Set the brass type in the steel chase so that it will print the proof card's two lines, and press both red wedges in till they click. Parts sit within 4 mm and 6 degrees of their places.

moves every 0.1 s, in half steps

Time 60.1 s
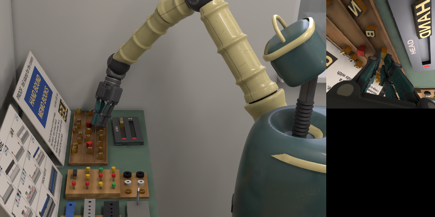C525 R452737705473588462581499441012e536602673

hold
R500500498
R500498498
R500494498
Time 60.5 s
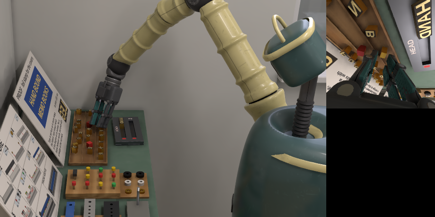C525 R452736705473588462581499441024e536602673

R500488498
R500480498
R500476500500498500500
R502482498500488500500
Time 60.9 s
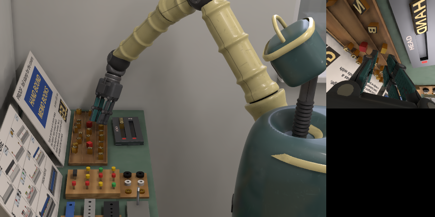C525 R452732704473588461582499442024e537600672

R503490496500474500500e495506505
R505496495500448500500e486518518
R505496495500426500500
R509498498500414500500
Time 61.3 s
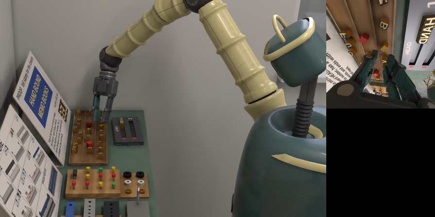C525 R453731704492588454598500482024e535603675

R511498498500408500500
R511498498500406500500
R510498500500406500500
R510500502500410498500
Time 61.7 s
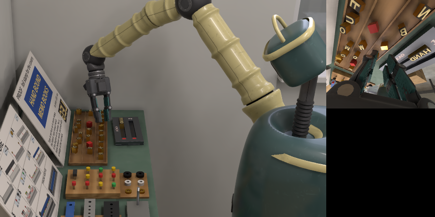C525 R456731704523588459586501551024e530610679

R508500501500416498500
R504500501500440498500
R502500500500462500500
R502500500500482500500
